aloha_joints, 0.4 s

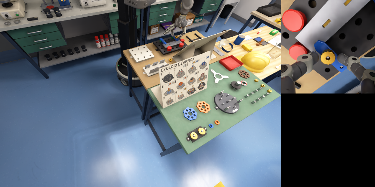R joints 11 44 22 121 -48 27 -158, 497 66 906, 0 0 -100, -96 -27 0, 38, tips 0 -32 176, 30 123 159, 0 30 178, -30 124 157. Torso joints 892. Base. Camera 852 -1098 1588, -29 45 -84, 81 59 4
[0.191, 0.761, 0.384, 2.111, -0.841, 0.466, -2.760, 0.25, 0.000, -0.032, 0.176, 0.030, 0.123, 0.159, 0.000, 0.030, 0.178, -0.030, 0.124, 0.157, 0.892, 0.000, 0.000, 0.000]

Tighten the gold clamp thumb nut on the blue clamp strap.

[0.191, 0.761, 0.383, 2.111, -0.840, 0.466, -2.758, 0.09, 0.000, -0.024, 0.176, 0.030, 0.124, 0.158, 0.000, 0.021, 0.177, -0.030, 0.123, 0.158, 0.892, 0.000, 0.000, 0.000]
